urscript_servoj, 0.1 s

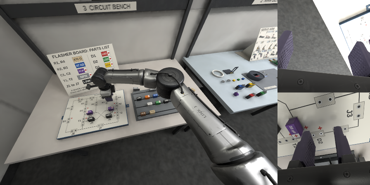R joints 92 8 -100 64 96 -82 162, 625 -7 68, 0 0 -100, 96 -29 0, 34. L joints 116 62 -101 86 101 -103 64, 526 452 263, 0 0 -100, 64 -77 0, 94. Torso joints 237. Base. Head -25 52. Camera 228 -32 560, 56 -26 -79, -42 -91 0
servoj([1.6066, 0.1359, -1.7507, 1.1108, 1.6799, -1.4306, 2.8252]) # right
rq_move(162) # right
servoj([2.0232, 1.0877, -1.7621, 1.5020, 1.7621, -1.7923, 1.1109]) # left
rq_move(0) # left
set_torso([0.237])
set_base([0.000, 0.000, 0.0000])
set_head([-0.4354, 0.9054])

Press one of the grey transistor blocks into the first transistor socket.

servoj([1.6151, 0.2735, -1.7532, 1.1735, 1.6756, -1.4305, 2.7848]) # right
servoj([2.0267, 1.0848, -1.7608, 1.4973, 1.7635, -1.7974, 1.1093]) # left
set_torso([0.236])
